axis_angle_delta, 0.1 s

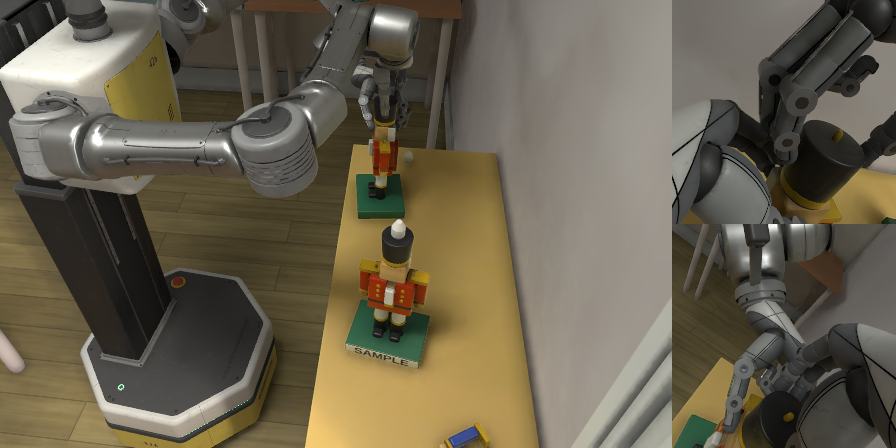R 570 172 274, 1 0 -100, -7 100 -1, 53, tips 13 16 134, 26 86 135, 7 85 135, -11 44 70. L 571 182 212, 20 -81 -55, -97 -24 0, 37, tips 14 -24 134, 26 -77 135, 8 -77 135, -11 -46 60. Base. Camera 689 -835 899, -16 70 -70, 98 21 -1

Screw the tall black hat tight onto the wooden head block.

right position: -0.1 0.1 0.1; rotation: -0.01 0.01 1.00 27.5; gripper: 5.3; thumb: 0.1 0.0 0.0; index: 0.0 -0.1 0.0; middle: 0.0 -0.1 0.0; ring: 0.0 0.0 0.0
left position: 0.0 0.0 0.0; rotation: -0.80 -0.53 -0.29 0.1; gripper: 2.2; thumb: 0.2 -4.0 -1.5; index: -0.2 2.0 -0.5; middle: -0.1 1.8 -0.6; ring: 0.0 0.0 0.0
base: 0.0 0.0 0.0
